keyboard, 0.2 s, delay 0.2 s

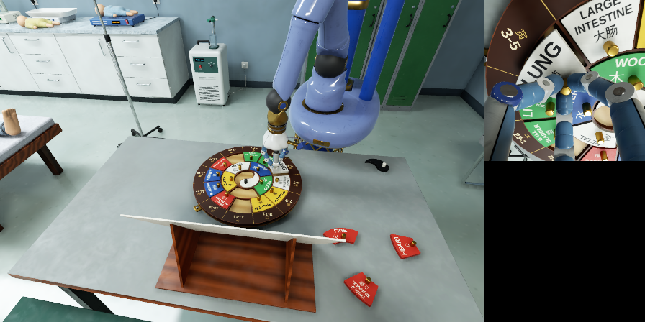R 99 604 682, 1 100 1, -89 1 -46, 7, tips 0 -10 146, 10 6 147, -11 6 146. Base. Camera 659, -2 65 76, 100 3 0

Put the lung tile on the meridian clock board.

> f6 q1 x7
